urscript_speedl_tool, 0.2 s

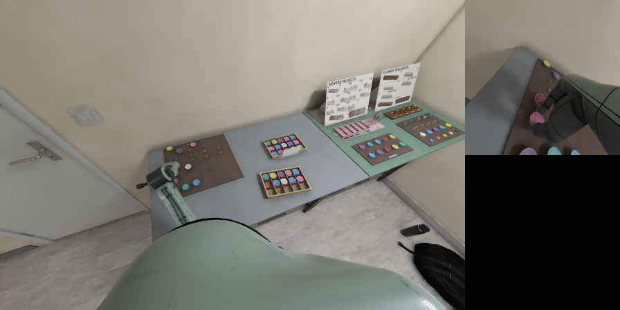R -319 746 415, -1 100 1, -16 -2 99, 10, tips 19 35 149, 21 77 150, 8 52 90, -13 48 80. Base. Head -20 52. Camera 1635, 0 79 62, 100 0 0

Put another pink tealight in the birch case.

speedl(in_tool([0.000, 0.000, 0.000, 0.00, 0.00, 0.00]), a=5)
rq_move(252)
set_thumb([0.000, 0.010, 0.000])
set_index([0.000, -0.010, 0.000])
set_middle([0.000, 0.000, 0.000])
set_ring([0.000, 0.000, 0.000])
set_base([0.000, 0.000, 0.00])
set_head([0.00, 0.00])
